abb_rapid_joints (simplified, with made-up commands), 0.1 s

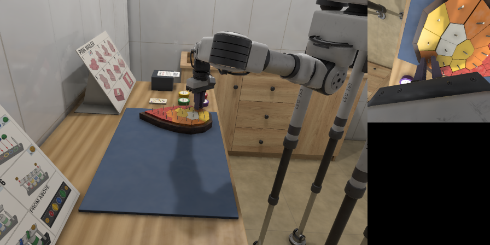R joints -6 105 99 120 81 75 -37, 488 -336 61, -1 0 -100, 97 25 -1, 13. Torso joints 643. Base. Camera 967 584 531, -36 -80 -47, -92 39 5
MoveAbsJ [-5.8,104.9,98.5,120.5,80.7,75.1,-36.9], v10, fine, tool0;
g_MoveTo 13.2;
Set_torso [642.7];
Set_base [0.0,0.0,0.0];

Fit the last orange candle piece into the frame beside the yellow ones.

MoveAbsJ [-6.1,105.4,97.6,120.5,79.8,75.7,-36.7], v40, fine, tool0;
